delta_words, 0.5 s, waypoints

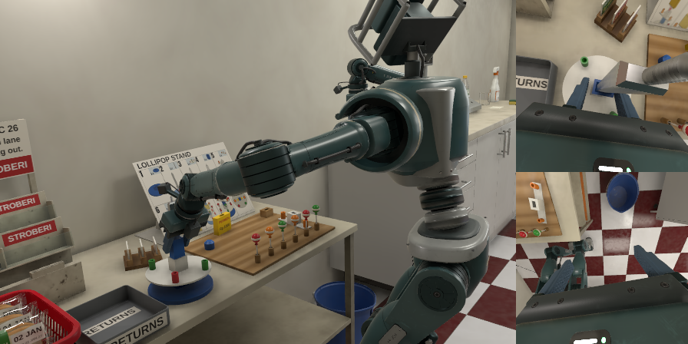R 345 247 1610, 0 100 0, 53 0 85, 110. L -235 441 1077, -38 83 41, 73 0 68, 46. Base. Camera 565, -1 24 97, 100 6 0

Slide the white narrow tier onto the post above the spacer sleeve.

L right 34 up 63 near 23 cw 2 open 8 B500500500
